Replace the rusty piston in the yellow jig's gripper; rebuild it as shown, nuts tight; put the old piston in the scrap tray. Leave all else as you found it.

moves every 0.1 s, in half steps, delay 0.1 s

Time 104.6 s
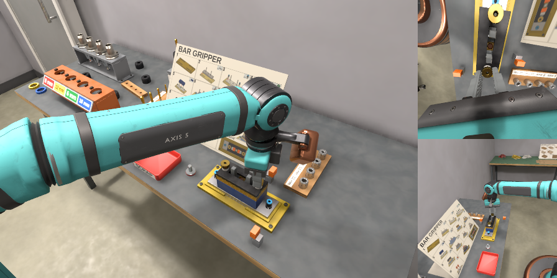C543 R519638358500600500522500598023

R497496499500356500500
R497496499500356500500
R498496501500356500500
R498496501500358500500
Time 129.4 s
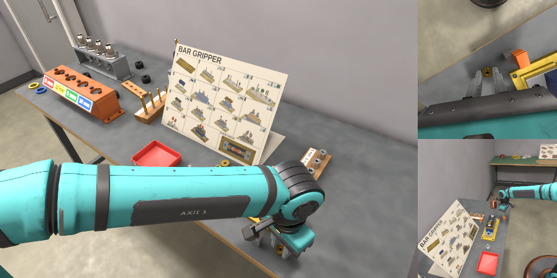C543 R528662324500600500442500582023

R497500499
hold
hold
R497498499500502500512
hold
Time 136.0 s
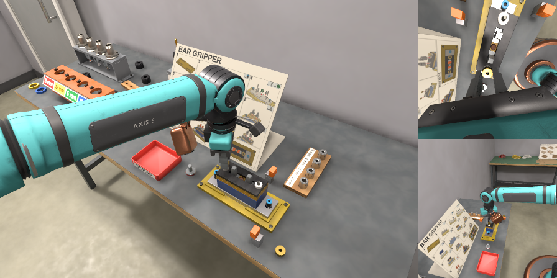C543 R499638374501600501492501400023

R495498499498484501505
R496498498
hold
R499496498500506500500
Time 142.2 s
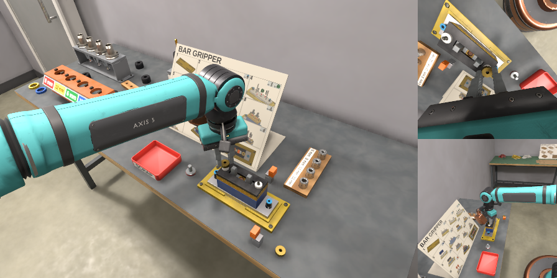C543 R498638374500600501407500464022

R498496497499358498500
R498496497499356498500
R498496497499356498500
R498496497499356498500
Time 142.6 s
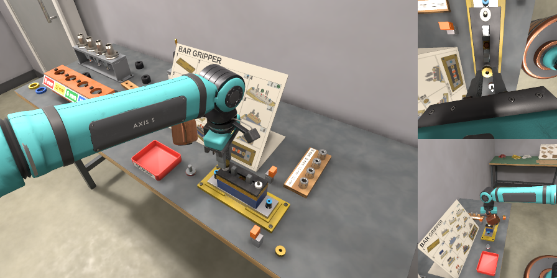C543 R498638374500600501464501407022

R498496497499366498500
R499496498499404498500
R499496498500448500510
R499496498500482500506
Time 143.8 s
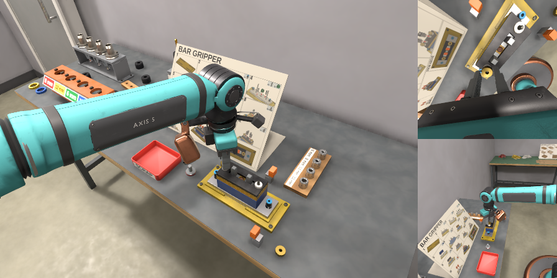C543 R498638374500600500507500400028

R497496499502642499500
R496498498502642499500
R496498498502642499500
R499498498500644500500
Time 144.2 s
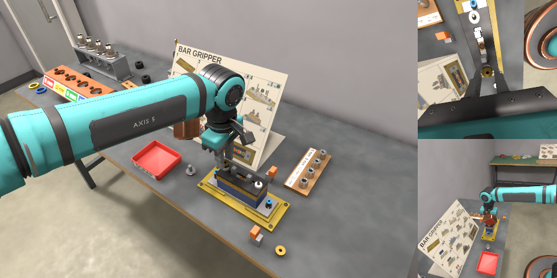C543 R498638374500600500431500428028

R499498498500644500500
R497498499500642500500
R497498499502642499500
R497496499502642499500
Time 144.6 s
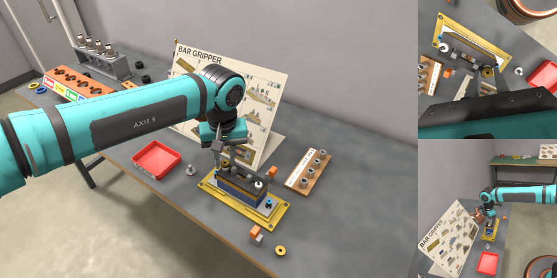C543 R498638374500600500400500503028

R497496499500642500500
R497496499500642500500
R497498499500644500500
R497498499499644498500
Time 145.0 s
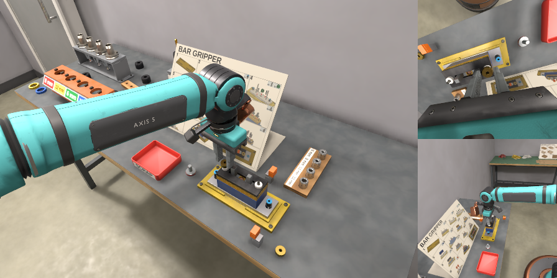C543 R498638374500600500435500576028

R497498499499644498500
R497498499500642500500
R499498498500642500500
R499498498500642500500
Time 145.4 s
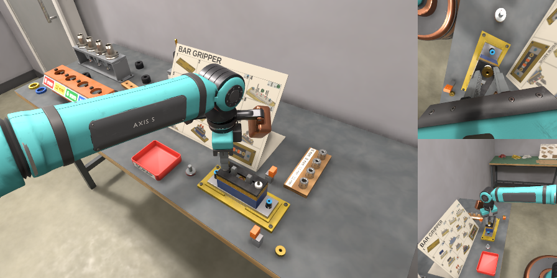C543 R498638374500600500514500599028

R499498498500642500500
R497498499500642500500
R497498499500642500500
R497498499498642501500
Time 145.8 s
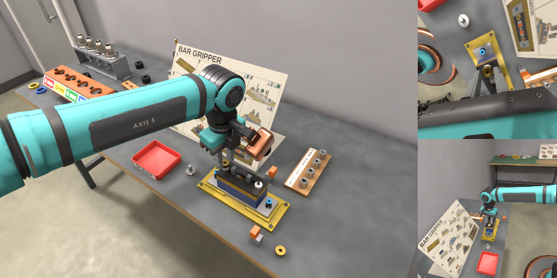C543 R498638374500600501582500557028

R497500499498636501500
R497500499498596501500
R497498499500552500500
hold
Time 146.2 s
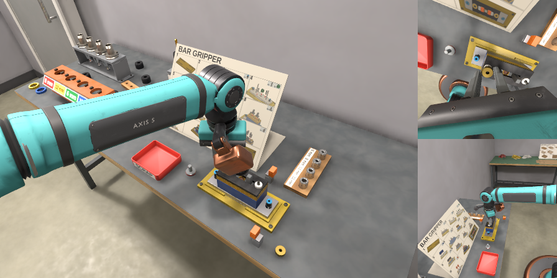C543 R498638374500600500599500483028

hold
R499498498
R499498498500500500472
hold
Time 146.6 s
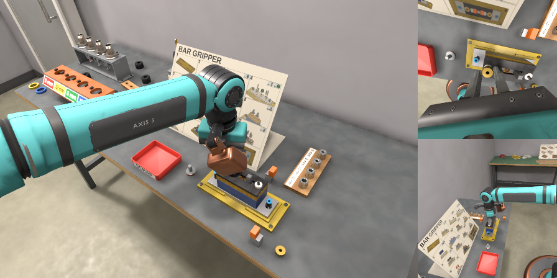C543 R498638374500600500597500476028

hold
hold
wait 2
R497496499500452500500
R497496499500406500500
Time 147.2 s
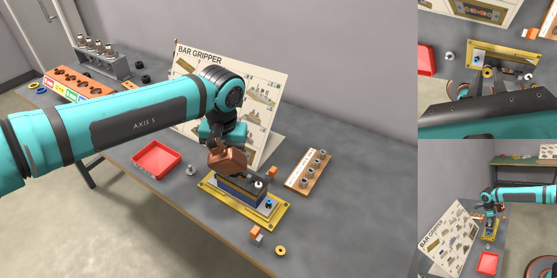C543 R498638374500600500597500476022

R497496499500372500500
R497496499500362500500
R497496499500358500500
R497496499500358500500
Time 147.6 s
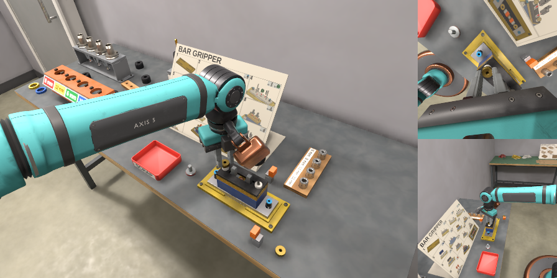C543 R498638374500600500589500546022

R496496498500358500500
R496496498500358500500
R496496498500356500500
R496496498500356500500
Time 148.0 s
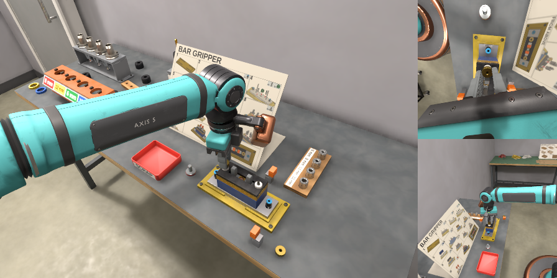C543 R498638374500600500526500597022

R496496498500356500500
R496496498500358500500
R496496498500358500500
R496496498500358500500
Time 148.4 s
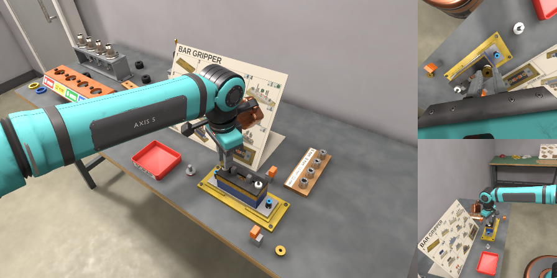C543 R498638374500600500445500584022

R496496498500356500500
R496496498500356500500
R496496498500358500500
R496496498500358500500
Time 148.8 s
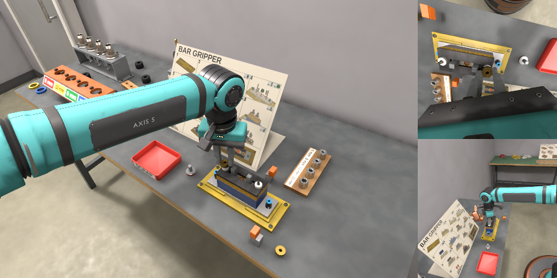C543 R498638374500600500401500515022

R498496497500358500500
R498496497500358500500
R498496497500358500500
R498496497500356500500
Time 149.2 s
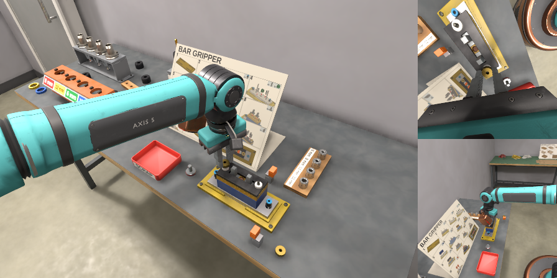C543 R498638374500600501422501437022

R498496497500356500500
R498496497500358500500
R498496497499358498500
R498496497499366498500
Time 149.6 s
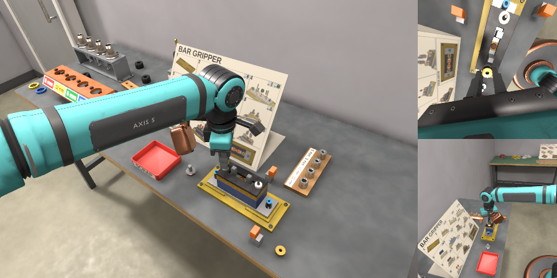C543 R498638374500600501495501400022

R499496498499404498500
R499496498500448500510
R499496498500482500506
hold
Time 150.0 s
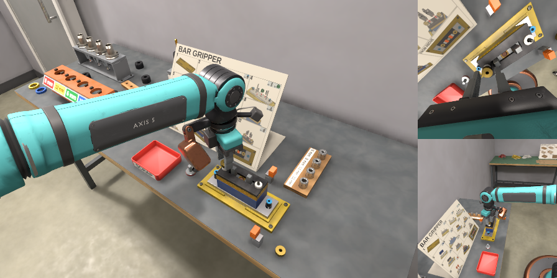C543 R498638374500600501546501411032

hold
R497498499499508498500
R497498499499546498500
R497496499500590500500
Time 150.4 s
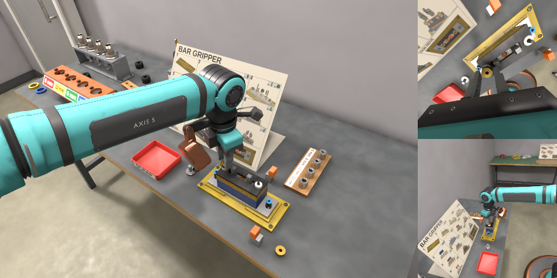C543 R498638374500600500544500410028

R497496499500624500500
R499496498500638500500
R498498497500642500500
R498498497500644500500
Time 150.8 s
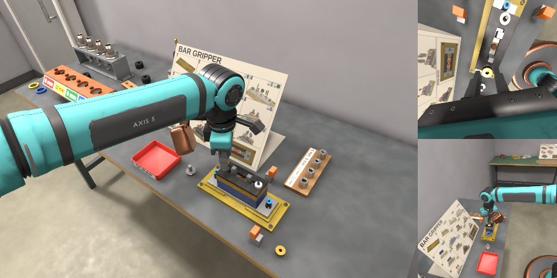C543 R498638374500600500476500403028

R496498498502644499500
R497498499502642499500
R497498499502642499500
R497498499500642500500
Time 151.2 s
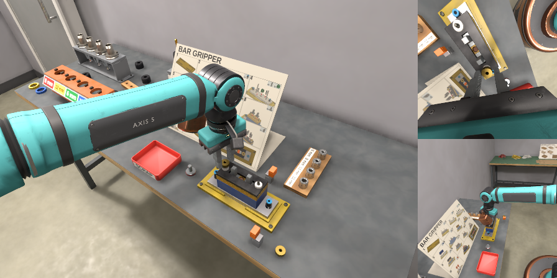C543 R498638374500600500412500453028

R497498499500644500500
R497496499500644500500
R497496499502642499500
R499496498502642499500
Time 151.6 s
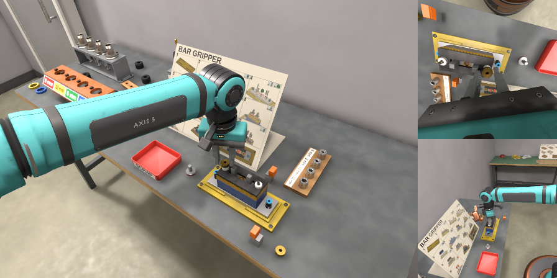C543 R498638374500600500406500534028

R499498498500642500500
R499498498500642500500
R497498499500642500500
R497498499499642498500
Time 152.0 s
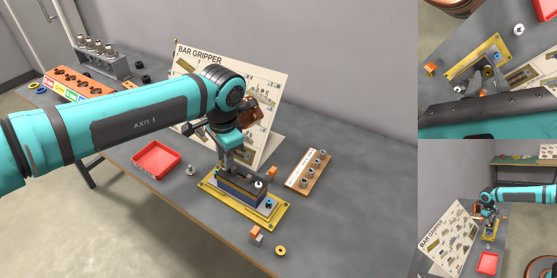C543 R498638374499600500462499592028

R497498499499644498500
R497498499499644498500
R497496499500642500500
R497496499500642500500
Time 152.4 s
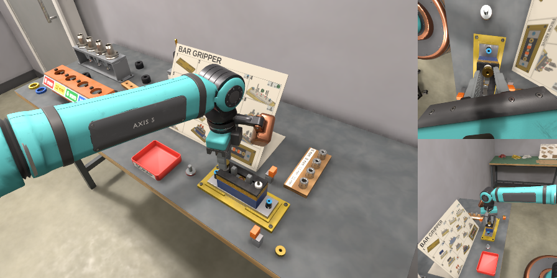C543 R498638374500600500543500590028

R497496499500642500500
R497498499500644500500
R497498499500642500500
R499500498500634500500
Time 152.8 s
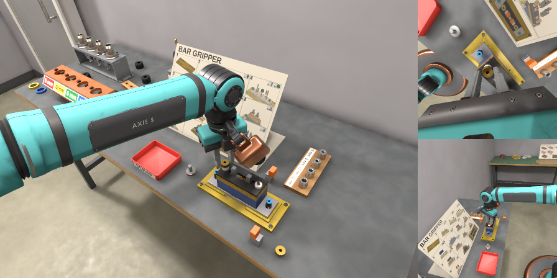C543 R498638374500600501596499528028

R499500498500596500500
R499498498500552500500
hold
hold
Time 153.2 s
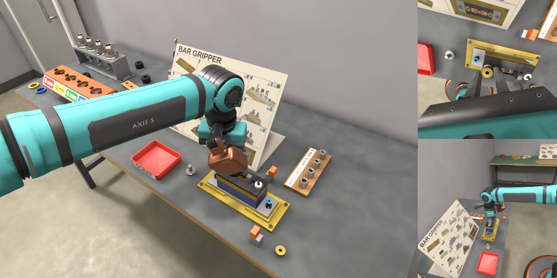C543 R498638374501600500597499476028

R497498499
R497498499500500500472
hold
hold
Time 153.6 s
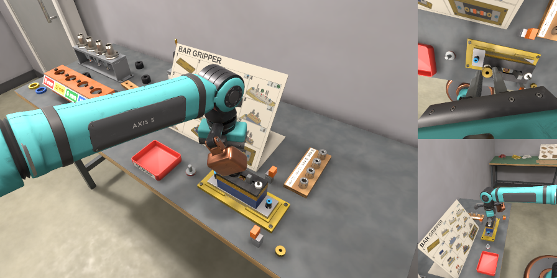C543 R498638374501600500597500476023

hold
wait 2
R497498499500452500500
R497498499500406500500
R497498499500372500500
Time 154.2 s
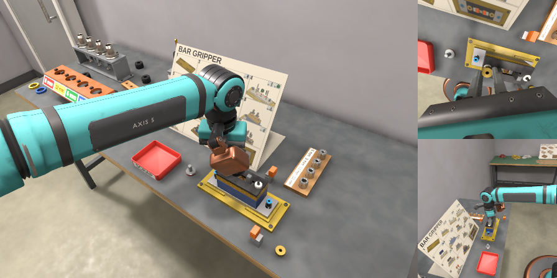C543 R498638374500600500599500488022

R497498499500362500500
R497498499500358500500
R496498498500358500500
R496498498500358500500
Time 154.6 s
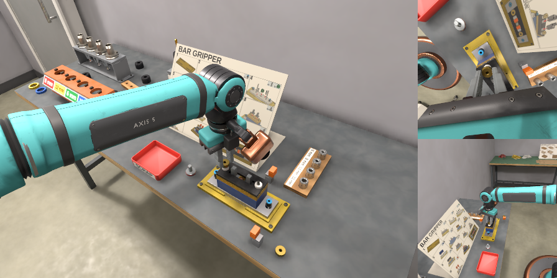C543 R498638374500600500577500563022

R496498498500358500500
R496498498500356500500
R496498498500356500500
R496498498500356500500
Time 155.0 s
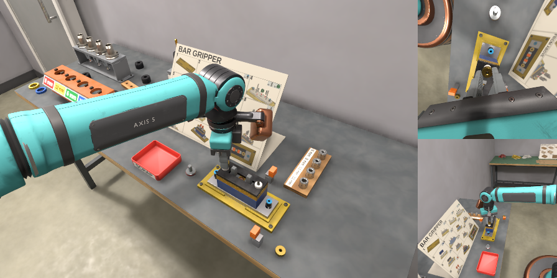C543 R498638374500600500505500600022

R496498498500358500500
R496498498500358500500
R496496498500358500500
R496496498500356500500
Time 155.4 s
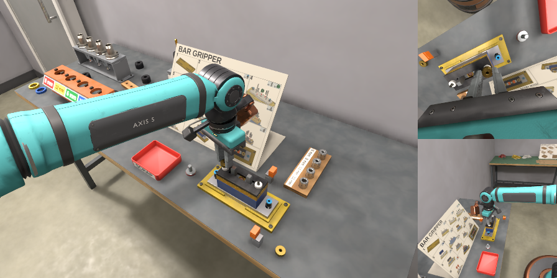C543 R498638374500600500429500571022

R496496498500356500500
R496496498500358500500
R496496498500358500500
R498496497500358500500
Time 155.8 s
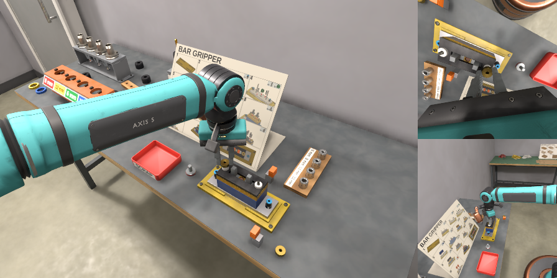C543 R498638374500600501400500494022

R498496497500358500500
R498496497500358500500
R498496497499356498500
R498496497499356498500
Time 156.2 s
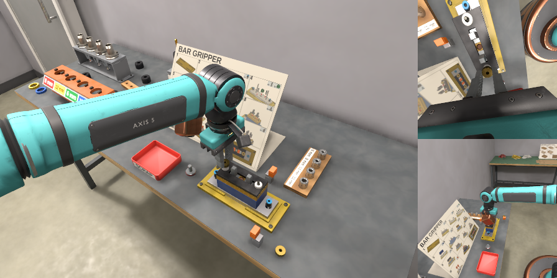C543 R498638374500600501437501422022

R498496497499356498500
R498496497499358498500
R498496497500366500500
R498496497500404500500
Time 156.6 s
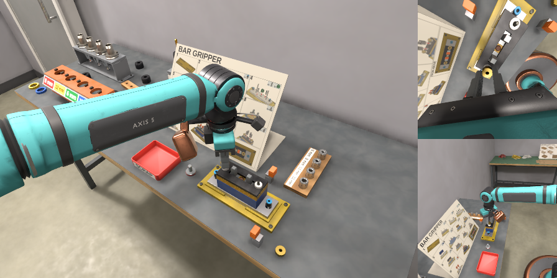C543 R498638374500600501516501401022

R496496498500448500510
R496496498499482498506
hold
hold
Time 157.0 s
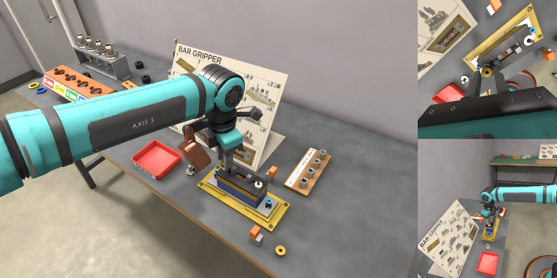C543 R498638374500600501546500411028

R500498500500508500500
R499498498500546500500
R499498498500592500500
R497498499500626500500
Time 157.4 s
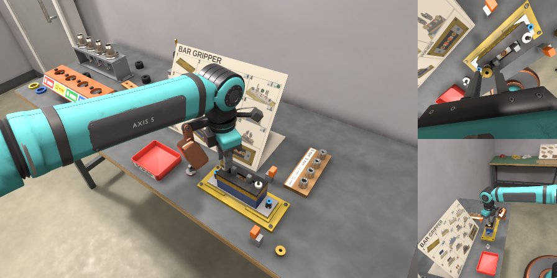C543 R498638374500600500534500406028

R497498499500638500500
R497498499501642502500
R499498498501642502500
R499498498500642500500
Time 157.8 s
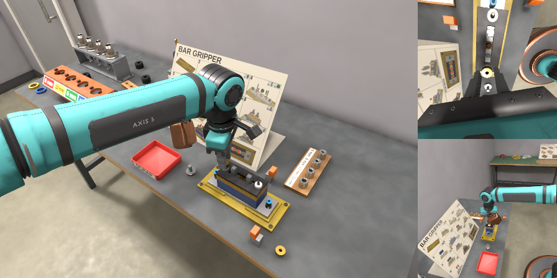C543 R498638374500600500456500410028

R499498498500642500500
R497496499500642500500
R497496499502644499500
R497498499500644500500
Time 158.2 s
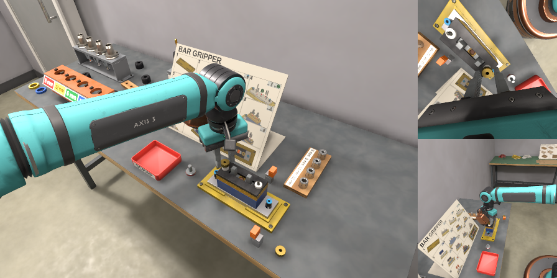C543 R498638374500600500404500472028

R497498499500644500500
R497498499500642500500
R497498499499642498500
R496498498499642498500
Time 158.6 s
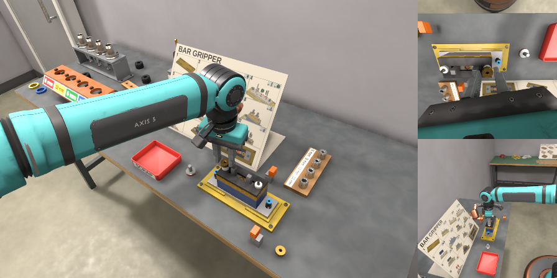C543 R498638374499600500415499553028

R496498498499642498500
R499496498500642500500
R499496498500642500500
R499496498500642500500
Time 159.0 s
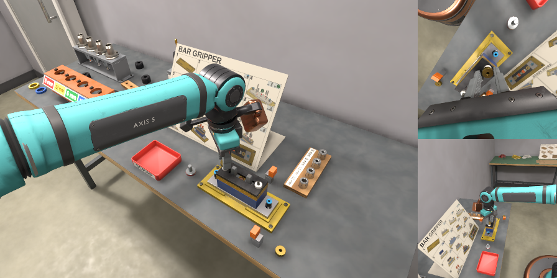C543 R498638374499600500482500598028

R497498499499644498500
R497498499499644498500
R497498499499642498500
R497498499500642500500
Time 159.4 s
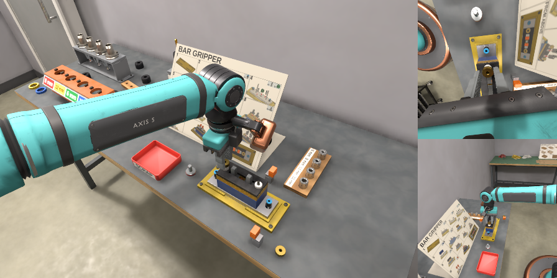C543 R498638374500600500561500579028

R497498499500634500500
R497498499500596500500
R497498499500552500500
hold
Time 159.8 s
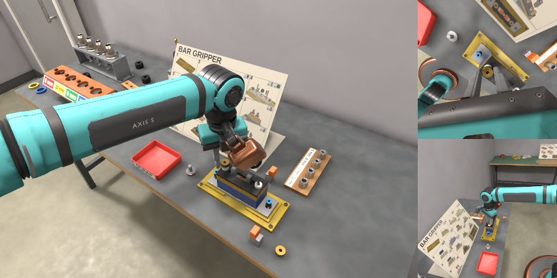C543 R498638374500600500598500521028

hold
hold
R499496498500500500472
hold
hold
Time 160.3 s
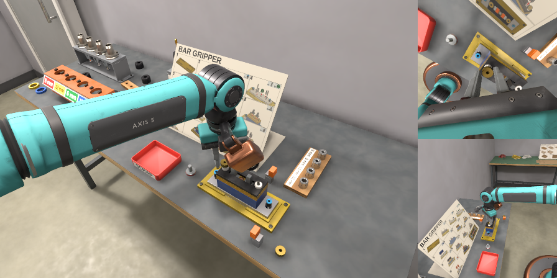C543 R498638374500600500599500517028

hold
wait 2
R497498499500454500500
R497498499500406500500
R497496499500370500500
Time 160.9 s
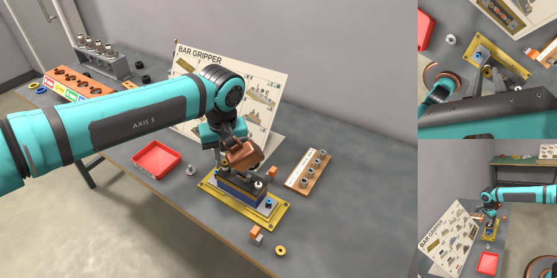C543 R498638374500600501598500522023

R497496499500360500500
R496496498500358500500
R496496498500358500500
R496496498500358500500
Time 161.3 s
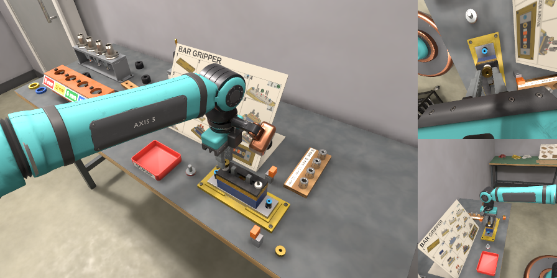C543 R498638374500600500554500584023

R496496498500358500500
R496496498500358500500
R496496498500358500500
R496496498500356500500
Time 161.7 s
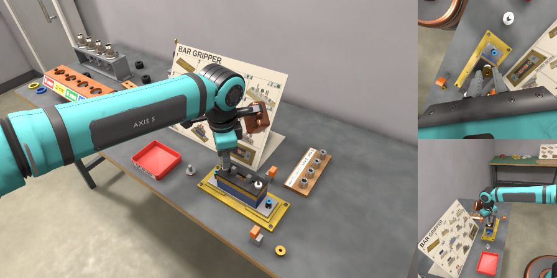C543 R498638374500600500474500597023

R496496498500356500500
R496496498500356500500
R496496498498358501500
R496496498498358501500
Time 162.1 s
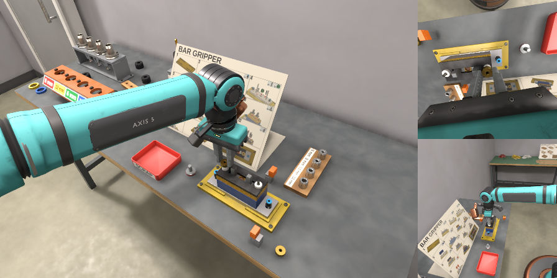C543 R498638374501600500411500545023

R498496497498358501500
R498496497500358500500
R498496497500358500500
R498496497500358500500
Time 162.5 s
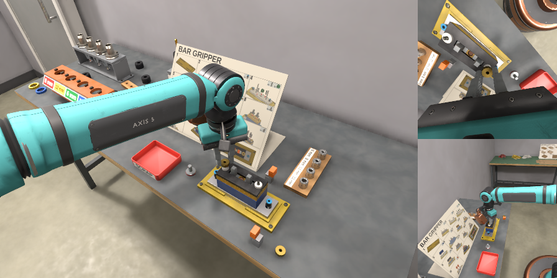C543 R498638374500600500407500464023

R498496497498356501500
R498496497499356498500
R498496497499356498500
R498496497499358498500
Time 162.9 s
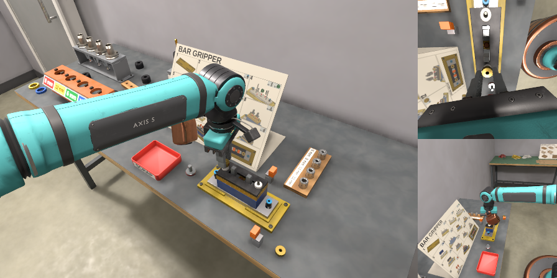C543 R498638374500600501464501407023

R499496498497366499500
R499494498497404499500
R499494498500448500500
R499494498500482500500
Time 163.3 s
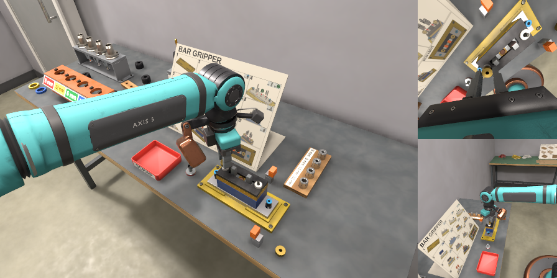C543 R498637374500600500539500408023

hold
hold
hold
R496484498
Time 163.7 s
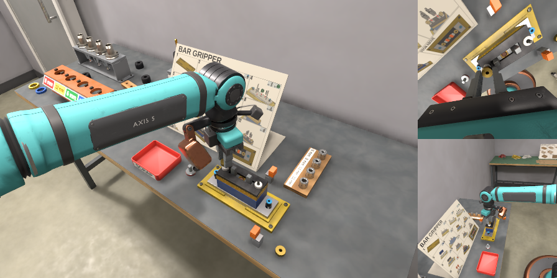C543 R498637374500600500546500411023

R493474497500508500500
R486468492500538500500
R475474489500572500500
R468482486500598500500
